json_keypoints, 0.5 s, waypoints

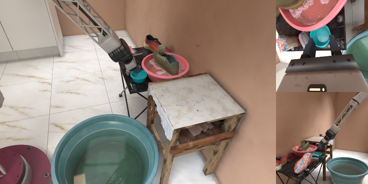R 472 774 126, 25 57 -78, 66 -69 -30, 42. Camera 927 -59 746, -36 67 -65, 88 48 1
{"arm": {"points": [441.8, 705.5, 220.4, 451.4, 795.3, 135.5, 491.8, 752.4, 117.2]}}

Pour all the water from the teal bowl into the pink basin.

{"arm": {"points": [439.0, 676.0, 204.7, 446.6, 768.9, 123.0, 483.5, 725.1, 100.0]}}
